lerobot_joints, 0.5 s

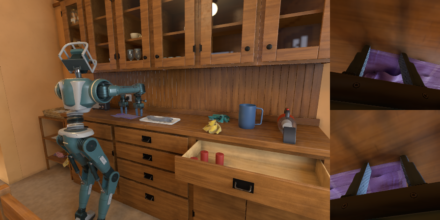R joints 89 23 -105 70 -85 75 55, 558 -135 198, 0 0 -100, -15 -99 0, 56. L joints 80 14 -88 57 82 -84 -141, 583 92 198, 0 0 -100, -8 -100 0, 54. Torso joints 438. Base. Camera -851 -1266 599, 85 50 -20, 50 -87 -3
{"right_j1.pos": 89.5, "right_j2.pos": 23.0, "right_j3.pos": -105.1, "right_j4.pos": 70.2, "right_j5.pos": -85.3, "right_j6.pos": 75.2, "right_j7.pos": 55.3, "right_grip.pos": 51, "left_j1.pos": 80.4, "left_j2.pos": 13.8, "left_j3.pos": -88.2, "left_j4.pos": 57.0, "left_j5.pos": 82.3, "left_j6.pos": -84.3, "left_j7.pos": -140.8, "left_grip.pos": 49, "t1.pos": 437.8, "forward.pos": 0.0, "left.pos": 0.0, "turn_left.pos": 0.0}

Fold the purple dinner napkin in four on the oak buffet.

{"right_j1.pos": 89.0, "right_j2.pos": 21.9, "right_j3.pos": -105.3, "right_j4.pos": 69.0, "right_j5.pos": -85.4, "right_j6.pos": 75.3, "right_j7.pos": 55.4, "right_grip.pos": 40, "left_j1.pos": 80.0, "left_j2.pos": 13.0, "left_j3.pos": -88.3, "left_j4.pos": 56.2, "left_j5.pos": 82.0, "left_j6.pos": -83.9, "left_j7.pos": -140.8, "left_grip.pos": 43, "t1.pos": 437.4, "forward.pos": 0.0, "left.pos": 0.0, "turn_left.pos": 0.0}
